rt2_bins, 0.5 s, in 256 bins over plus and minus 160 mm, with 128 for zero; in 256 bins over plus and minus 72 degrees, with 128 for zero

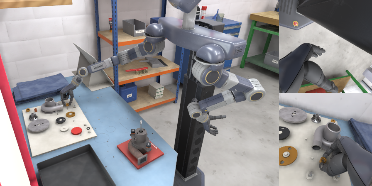R 563 -489 31, 15 29 -95, 95 -32 5, 6, tips 15 31 124, 16 60 125, 7 43 71, -10 40 63, -21 39 57. L -147 184 60, -91 39 -14, -2 29 96, 96, tips 15 12 123, 21 -106 124, 4 -106 125, -13 -107 122, -28 -104 102. Base. Camera 825 841 869, -46 -73 -50, -86 51 3

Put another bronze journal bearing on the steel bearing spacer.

0 111 175 170 128 128 143 255 128 128 128 128 127 128 128 128 125 128 128 125 128 129 125 128 128 128 128 128 128 0 128 128 128 128 128 128 128 128 128 128 128 128 128 128 128 128 128 128
